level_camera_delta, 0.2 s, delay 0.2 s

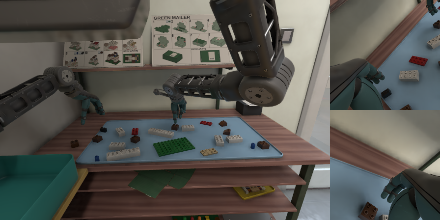R 53 329 787, 0 100 0, 33 0 94, 49, tips 15 15 124, 24 79 125, 6 79 125, -10 40 66. L -331 273 693, 0 100 -1, -36 -1 -93, 96, tips 15 12 123, 21 -106 124, 4 -106 125, -13 -107 122. Base. Camera 399, -1 34 94, 100 3 0

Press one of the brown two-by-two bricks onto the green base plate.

R493512503500502500501t500500500i500500500m500500500r500500501 L500500500 B500500500
